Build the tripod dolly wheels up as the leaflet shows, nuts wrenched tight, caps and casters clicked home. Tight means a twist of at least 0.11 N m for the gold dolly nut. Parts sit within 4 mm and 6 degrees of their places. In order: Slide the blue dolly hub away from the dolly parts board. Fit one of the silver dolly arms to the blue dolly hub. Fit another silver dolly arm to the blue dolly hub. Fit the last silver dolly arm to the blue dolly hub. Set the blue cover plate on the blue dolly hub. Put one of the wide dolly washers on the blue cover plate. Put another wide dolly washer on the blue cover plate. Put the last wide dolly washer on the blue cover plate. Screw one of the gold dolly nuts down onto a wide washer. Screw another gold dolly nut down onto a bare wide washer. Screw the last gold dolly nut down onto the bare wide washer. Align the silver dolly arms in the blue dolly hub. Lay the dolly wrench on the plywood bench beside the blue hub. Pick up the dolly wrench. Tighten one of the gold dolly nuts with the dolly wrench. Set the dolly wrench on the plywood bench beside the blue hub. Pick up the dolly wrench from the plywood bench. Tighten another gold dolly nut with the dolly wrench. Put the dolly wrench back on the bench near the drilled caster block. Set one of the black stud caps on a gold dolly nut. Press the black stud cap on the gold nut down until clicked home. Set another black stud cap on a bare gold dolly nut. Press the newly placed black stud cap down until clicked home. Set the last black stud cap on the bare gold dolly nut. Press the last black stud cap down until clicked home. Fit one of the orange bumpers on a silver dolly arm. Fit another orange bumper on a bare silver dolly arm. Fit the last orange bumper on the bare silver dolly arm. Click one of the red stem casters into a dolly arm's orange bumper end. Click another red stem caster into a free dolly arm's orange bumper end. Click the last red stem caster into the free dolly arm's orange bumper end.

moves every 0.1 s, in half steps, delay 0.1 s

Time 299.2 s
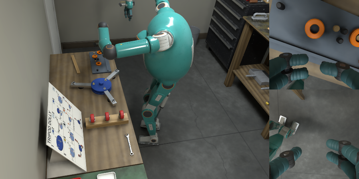C541 R501743756500600500466500594039t500471645i512528646m488528646e555694806 L457775663500600500451500587016t500517629i512484630m488484631e474720589

L517528591502514501500
L512550571502510501500
L509554539501506498500
L502542514
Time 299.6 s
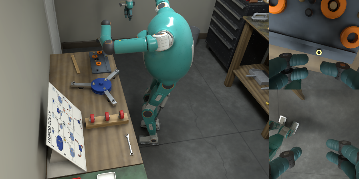C541 R501743756500600500466500594039t500471645i512528646m488528646e555694806 L460782681500600500459501591016t500517629i512484630m488484631e471724607

L499524502
L500508500
hold
hold
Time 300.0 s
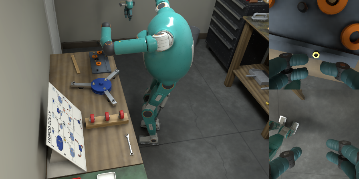C541 R501743756500600500466500594039t500471645i512528646m488528646e555694806 L460786682501600500460500592016t500517629i512484630m488484631e472727609

hold
L500504500
L498510499499500502500
L497512501
L499512502
